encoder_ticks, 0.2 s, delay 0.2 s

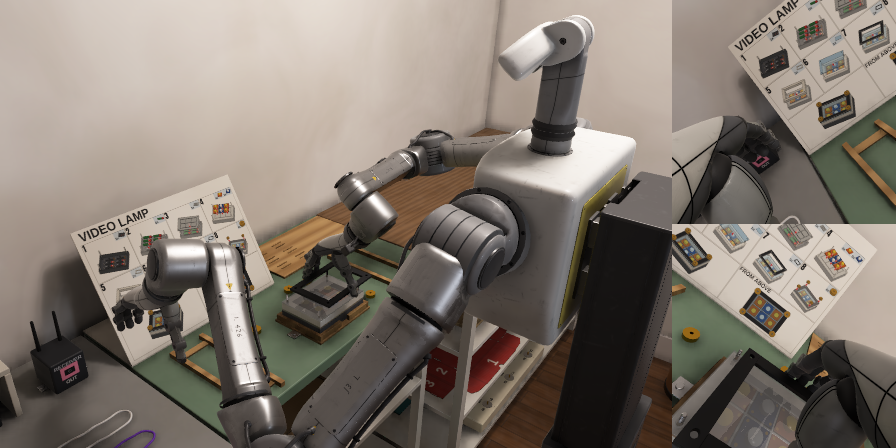R joints 67 30 -73 117 -145 97 -87, 498 11 86, 1 -1 -100, 100 0 1, 104, tips 8 -14 131, 25 116 133, 7 116 133, -12 114 131. L joints 9 47 6 127 42 -92 25, 541 439 162, 0 -1 -100, -100 0 0, 104, tips 7 24 126, 25 -126 126, 7 -126 127, -11 -127 123. Torso joints 797. Base. Camera -246 914 830, 56 -70 -45, -78 -63 1
2815,2395,1222,3375,395,3150,1061,104,8,-14,131,25,116,133,7,116,133,-12,114,131,2148,2578,2111,3498,2523,996,2335,104,7,24,126,25,-126,126,7,-126,127,-11,-127,123,797,0,0,2048

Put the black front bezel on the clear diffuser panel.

2809,2376,1227,3340,383,3129,1051,98,6,-8,132,25,109,135,6,115,133,-11,111,132,2149,2578,2111,3499,2524,994,2335,104,7,23,126,25,-126,126,7,-126,127,-11,-126,123,796,0,0,2048
